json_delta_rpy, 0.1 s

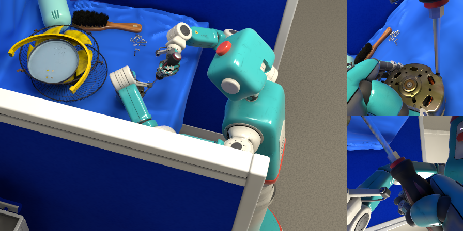R 352 -66 163, 49 83 28, -70 56 -44, 0, tips 9 33 77, 14 31 80, 3 25 76, -8 31 78, -18 31 71. L 428 -64 61, -12 -3 -99, -31 95 1, 63, tips 11 8 81, 13 -69 82, 2 -68 83, -8 -69 80, -18 -63 70. Camera 67 981 1457, 12 -57 -81, -96 -27 4

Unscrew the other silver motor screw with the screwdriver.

{"right": {"position": {"x": -1.1, "y": 0.4, "z": -0.2}, "rotation": {"roll": -1.0, "pitch": -0.5, "yaw": 2.1}, "grip": 0.01}, "left": {"grip": 0.82}}
